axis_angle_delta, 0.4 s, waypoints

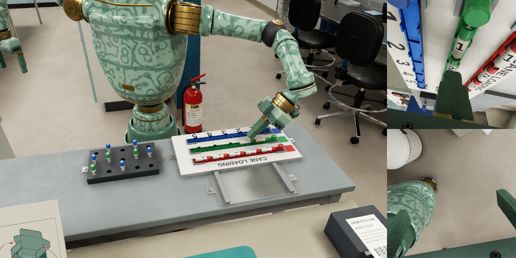R 320 -430 966, 0 0 -100, 0 -100 0, 110. L 303 561 901, 37 -53 -76, 82 58 0, 0. Base. Camera 1076 693 1457, -75 -32 -57, -39 92 0

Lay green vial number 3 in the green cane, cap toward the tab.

right position: 0.0 -0.1 0.0; rotation: 0.76 -0.64 -0.09 0.1
left position: 1.7 -2.4 3.6; rotation: 0.78 -0.08 -0.62 13.0; gripper: 2.1
base: 0.0 0.0 0.0
